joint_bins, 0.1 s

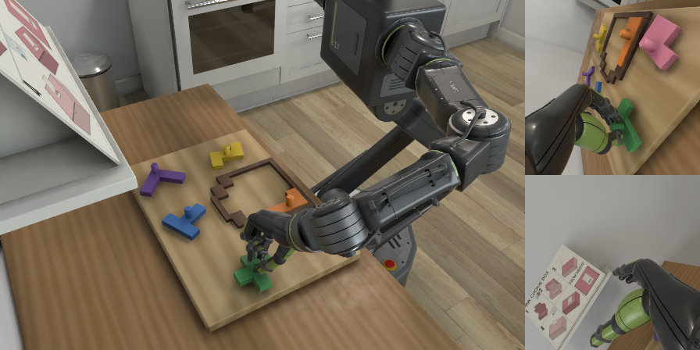R joints 129 26 -95 126 -148 79 14, 461 48 411, 60 80 6, 80 -59 -4, 96, tips 15 -12 123, 21 106 124, 4 106 125, -13 107 122, -28 104 102. L joints 107 74 -115 65 144 -72 -121, 500 487 61, 46 -4 -89, 1 100 -4, 9, tips 15 -31 124, 23 -53 125, 6 -57 125, -10 -36 64, -22 -39 57. Torso joints 285. Camera 679 983 719, -26 -71 -66, -94 34 1

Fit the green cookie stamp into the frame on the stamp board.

128 128 128 128 128 128 128 255 128 128 128 128 128 128 128 128 128 128 128 128 128 128 128 133 130 130 132 123 130 138 0 128 128 128 128 128 128 128 128 128 128 128 128 128 128 128 128
